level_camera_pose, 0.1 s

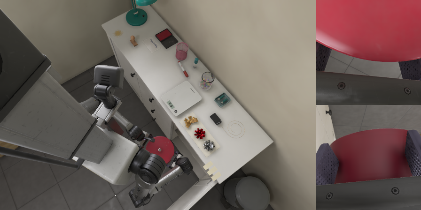R 65 1459 166, -41 87 29, -56 1 -83, 94. L -111 1465 282, 42 87 -28, -54 -1 -84, 94. Base. Camera 2028, -2 93 37, 100 3 0
R516865292459587529444501417094 L472866320542587472446499416094 B500500500

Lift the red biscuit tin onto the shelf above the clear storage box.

R514870293457585530445501416094 L475870318544585470446498416094
